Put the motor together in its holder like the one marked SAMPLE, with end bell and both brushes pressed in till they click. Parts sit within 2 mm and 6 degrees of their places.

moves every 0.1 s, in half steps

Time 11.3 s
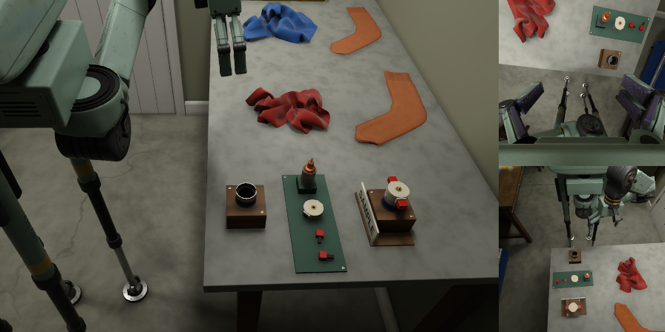C547 R495596412510599494519492402120e442588473

hold
B495501500
B483502500
B468505500
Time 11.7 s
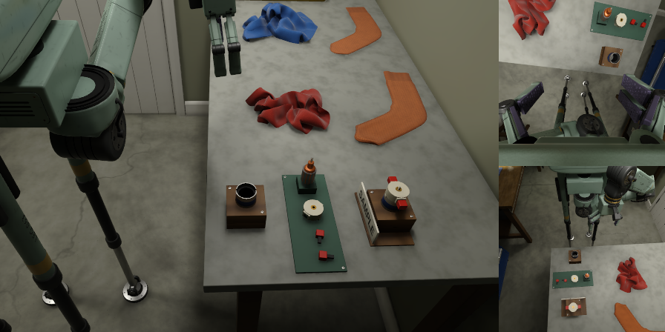C547 R491596413509599494519492402120e439588473

B456507500
B448508500
B446508500
B450507500
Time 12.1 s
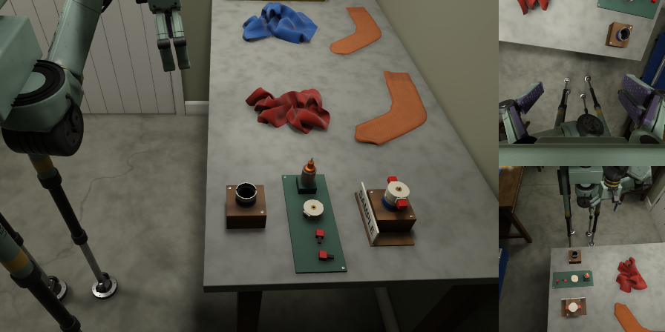C547 R467596415510599494519492402120e417588475

B459506500
B472504500
B488502500
hold
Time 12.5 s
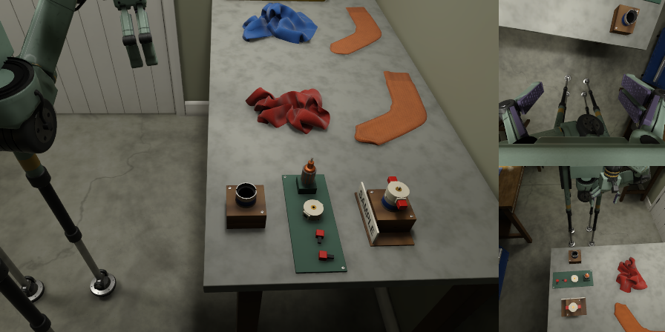C547 R456596416510599494519492402120e404588476

hold
hold
hold
hold
hold
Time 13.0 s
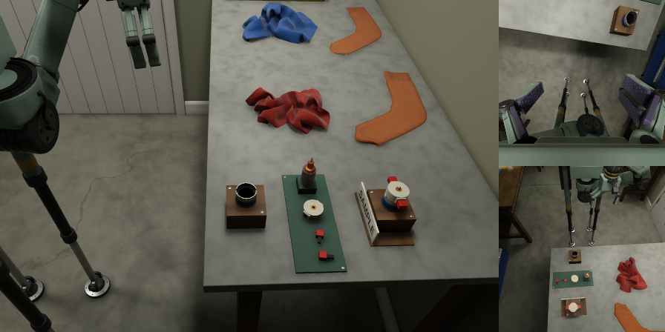C547 R458596416510599494519492402120e404588476

R517506495500500500460e499488494
R539514491500500500460e509486492
R562522485500500500460
R580528482500500500460
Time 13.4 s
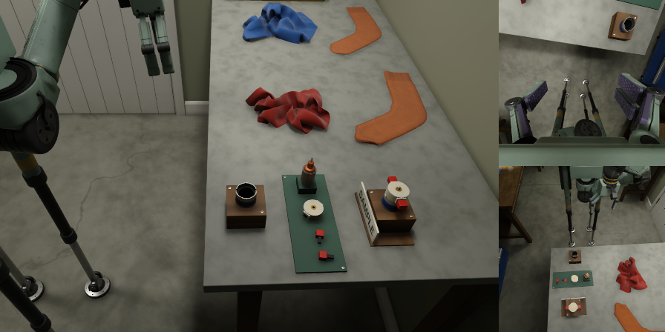C547 R465599414509599494519492402107e408585474

R590530478500500498460
R592530478500502498460
R594532478500508500460
R594532478502516502460
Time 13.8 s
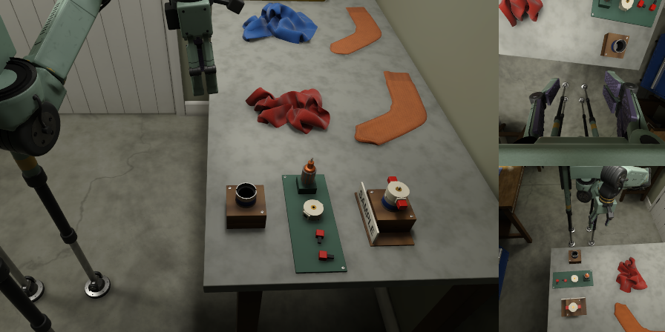C547 R486606409508599494516492402071e423584470

R592532478502524502461
R590532478502528500500
R594534478504528501500e572506461
R594534478504528501500e571504455
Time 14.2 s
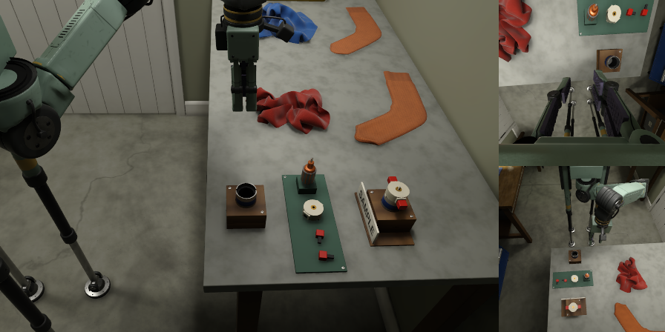C547 R506613404504600495498495400034e440586462

R594534478504528501500e573516453
R592538480504528501500e572520449
R588544481504528499500e565526452
R584548479504528499500e560528451
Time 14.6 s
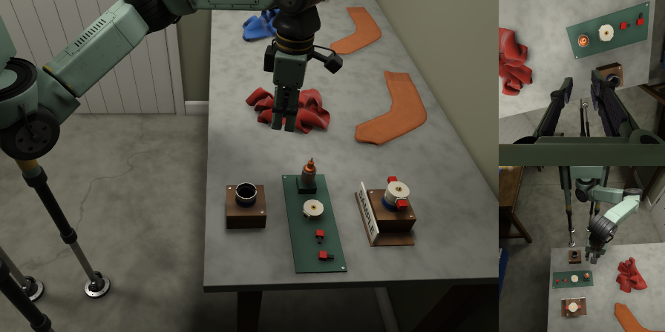C547 R526621400501600497477497403032e456590451

R570552484504526499500
R553550489504520499500
R537540492502514500500
R521528494502508498500
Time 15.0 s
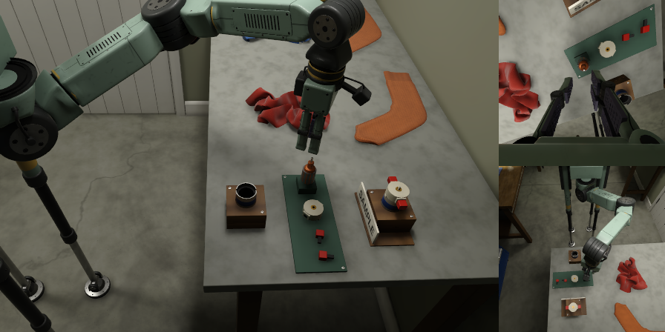C547 R538631397499600500462499408032e465596443

R510516498
hold
hold
hold
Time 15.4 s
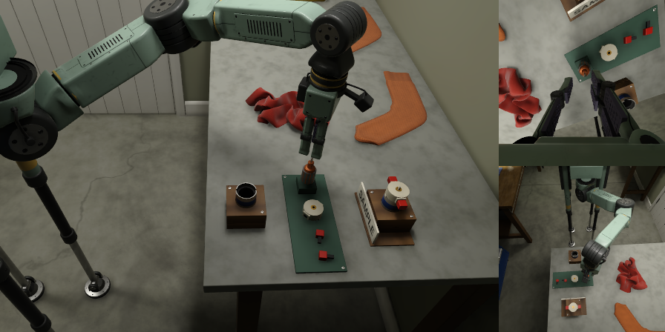C547 R539634397500600500461500408032e465597443

R501514496
R503528491
R503538491
R501538496
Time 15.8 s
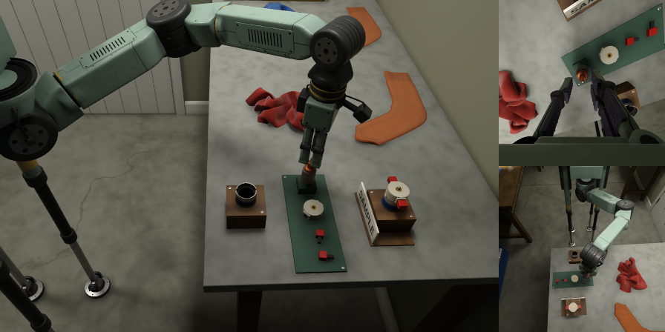C547 R540640395500600500461500408032e466599443

R500532498
R500524500
R500514500
hold
